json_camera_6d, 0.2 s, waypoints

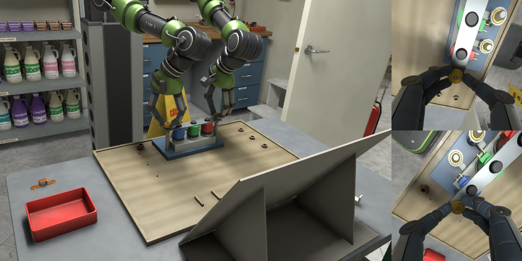R -81 -25 928, -2 90 44, 98 10 -16, 15, tips 0 -17 145, 12 15 147, -12 16 146. L 67 -56 1013, -7 89 45, -65 -39 65, 15, tips 0 17 145, 12 -15 146, -12 -14 146. Base. Camera 523, 7 -89 -45
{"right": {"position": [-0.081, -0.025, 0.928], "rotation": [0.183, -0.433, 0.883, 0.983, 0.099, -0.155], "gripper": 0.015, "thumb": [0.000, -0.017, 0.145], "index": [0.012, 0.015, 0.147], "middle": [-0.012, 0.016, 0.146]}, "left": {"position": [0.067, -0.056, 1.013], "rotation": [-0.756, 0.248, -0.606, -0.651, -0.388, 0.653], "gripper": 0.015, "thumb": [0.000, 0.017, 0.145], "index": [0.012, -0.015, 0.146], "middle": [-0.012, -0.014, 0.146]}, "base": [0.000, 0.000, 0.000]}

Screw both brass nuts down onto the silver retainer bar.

{"right": {"position": [-0.080, -0.027, 0.926], "rotation": [0.174, -0.435, 0.884, 0.984, 0.095, -0.147], "gripper": 0.001, "thumb": [0.000, -0.016, 0.144], "index": [0.012, 0.014, 0.146], "middle": [-0.012, 0.015, 0.146]}, "left": {"position": [0.068, -0.057, 1.011], "rotation": [-0.750, 0.254, -0.610, -0.658, -0.382, 0.649], "gripper": 0.001, "thumb": [0.000, 0.015, 0.144], "index": [0.012, -0.014, 0.145], "middle": [-0.012, -0.013, 0.145]}, "base": [0.000, 0.000, 0.000]}
